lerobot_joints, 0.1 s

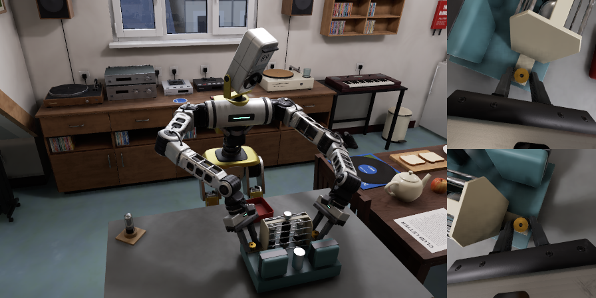R joints 94 25 -107 70 -88 47 13, 635 -99 75, 43 27 -86, 54 -84 0, 32. L joints 77 23 -69 46 -84 76 -59, 625 138 74, 11 -49 -87, -97 -23 0, 33. Torso joints 411. Base. Camera 1403 -371 856, -86 20 -47, 21 98 1
{"right_j1.pos": 94.1, "right_j2.pos": 25.4, "right_j3.pos": -107.5, "right_j4.pos": 69.9, "right_j5.pos": -87.9, "right_j6.pos": 46.8, "right_j7.pos": 13.5, "right_grip.pos": 29, "left_j1.pos": 77.0, "left_j2.pos": 23.1, "left_j3.pos": -69.1, "left_j4.pos": 46.1, "left_j5.pos": -84.1, "left_j6.pos": 76.5, "left_j7.pos": -59.0, "left_grip.pos": 30, "t1.pos": 410.8, "forward.pos": 0.0, "left.pos": 0.0, "turn_left.pos": 0.0}

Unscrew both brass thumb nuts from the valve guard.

{"right_j1.pos": 92.1, "right_j2.pos": 25.7, "right_j3.pos": -104.1, "right_j4.pos": 66.8, "right_j5.pos": -82.7, "right_j6.pos": 48.7, "right_j7.pos": -0.8, "right_grip.pos": 0, "left_j1.pos": 76.1, "left_j2.pos": 26.2, "left_j3.pos": -70.1, "left_j4.pos": 53.3, "left_j5.pos": -86.6, "left_j6.pos": 72.2, "left_j7.pos": -47.3, "left_grip.pos": 0, "t1.pos": 410.8, "forward.pos": 0.0, "left.pos": 0.0, "turn_left.pos": 0.0}
